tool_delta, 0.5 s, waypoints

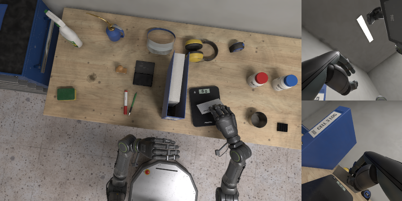R 334 1066 81, -23 67 70, -35 -73 59, 0, tips 18 47 148, 25 64 150, 5 62 148, -14 58 144, -32 61 130. L 118 918 -123, 100 0 -6, 0 100 3, 24, tips 18 -35 148, 25 -76 150, 5 -77 149, -15 -77 145, -33 -79 130. Camera 1170, 1 99 12, 100 -1 0

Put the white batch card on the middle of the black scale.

R503479536501498501501t500502499i500498499m500498499r500499500l500500500 L500500500500500500499t500500501i500500500m500500500r500500500l500500500
